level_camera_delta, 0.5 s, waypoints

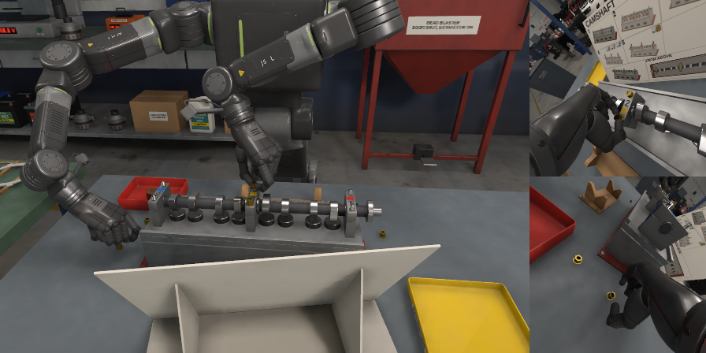R -352 563 679, 1 100 0, 99 -1 -13, 23, tips 16 21 106, 17 73 108, 7 43 74, -10 40 66, -22 39 59. L -28 420 672, 0 100 0, -68 0 73, 2, tips 17 -33 107, 19 -57 108, 6 -45 63, -10 -43 56, -22 -42 50. Base. Camera 582, -1 50 86, 100 2 0

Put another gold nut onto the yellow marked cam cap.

R499499500500500500501t500500500m500500500r500500500l501500500 L499501496500633501498t500494497i502509495m500500500r500500500l500500500 B500500500
